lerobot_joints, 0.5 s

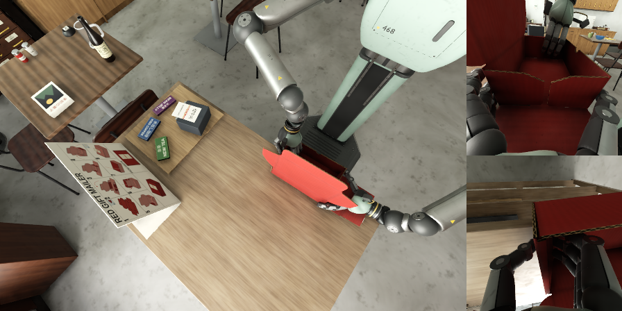R joints 69 38 -91 109 -67 -30 60, 493 -107 32, 23 14 -96, -8 99 13, 20, tips 0 -18 143, 23 22 145, 0 20 146, -23 19 146. L joints 33 45 -59 72 -45 48 105, 500 115 34, 5 -98 -18, -100 -5 0, 126, tips 0 91 135, 23 -92 134, 0 -85 140, -23 -85 140. Torso joints 768. Base. Camera 865 -19 894, -24 -28 -93, -64 77 -6
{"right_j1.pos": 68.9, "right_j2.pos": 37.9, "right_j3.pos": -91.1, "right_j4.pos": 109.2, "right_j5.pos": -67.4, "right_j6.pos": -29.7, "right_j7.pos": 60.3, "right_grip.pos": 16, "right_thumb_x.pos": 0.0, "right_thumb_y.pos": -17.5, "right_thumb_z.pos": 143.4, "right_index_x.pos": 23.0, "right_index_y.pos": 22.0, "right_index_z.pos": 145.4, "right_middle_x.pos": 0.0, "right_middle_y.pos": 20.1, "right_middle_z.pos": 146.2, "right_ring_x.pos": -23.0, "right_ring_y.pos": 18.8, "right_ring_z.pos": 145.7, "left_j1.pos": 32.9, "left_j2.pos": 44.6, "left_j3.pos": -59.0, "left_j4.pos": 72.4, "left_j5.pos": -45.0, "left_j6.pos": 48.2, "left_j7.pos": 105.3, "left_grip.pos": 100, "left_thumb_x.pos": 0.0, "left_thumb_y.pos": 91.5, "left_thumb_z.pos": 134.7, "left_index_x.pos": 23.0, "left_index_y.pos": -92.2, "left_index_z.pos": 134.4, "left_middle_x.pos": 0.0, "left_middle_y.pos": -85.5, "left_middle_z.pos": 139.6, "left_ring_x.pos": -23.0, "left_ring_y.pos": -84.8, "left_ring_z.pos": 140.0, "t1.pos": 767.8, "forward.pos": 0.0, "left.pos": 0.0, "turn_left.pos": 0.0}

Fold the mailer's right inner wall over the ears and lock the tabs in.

{"right_j1.pos": 68.6, "right_j2.pos": 39.4, "right_j3.pos": -90.5, "right_j4.pos": 109.6, "right_j5.pos": -65.9, "right_j6.pos": -28.6, "right_j7.pos": 58.5, "right_grip.pos": 3, "right_thumb_x.pos": 0.0, "right_thumb_y.pos": 1.1, "right_thumb_z.pos": 136.4, "right_index_x.pos": 23.0, "right_index_y.pos": 13.5, "right_index_z.pos": 143.6, "right_middle_x.pos": 0.0, "right_middle_y.pos": 5.9, "right_middle_z.pos": 142.3, "right_ring_x.pos": -23.0, "right_ring_y.pos": 6.8, "right_ring_z.pos": 142.0, "left_j1.pos": 33.0, "left_j2.pos": 45.1, "left_j3.pos": -59.0, "left_j4.pos": 72.0, "left_j5.pos": -45.3, "left_j6.pos": 48.9, "left_j7.pos": 105.0, "left_grip.pos": 100, "left_thumb_x.pos": 0.0, "left_thumb_y.pos": 89.9, "left_thumb_z.pos": 135.8, "left_index_x.pos": 23.0, "left_index_y.pos": -91.3, "left_index_z.pos": 134.4, "left_middle_x.pos": 0.0, "left_middle_y.pos": -84.3, "left_middle_z.pos": 139.8, "left_ring_x.pos": -23.0, "left_ring_y.pos": -83.8, "left_ring_z.pos": 140.1, "t1.pos": 767.9, "forward.pos": -0.1, "left.pos": -0.1, "turn_left.pos": 0.0}
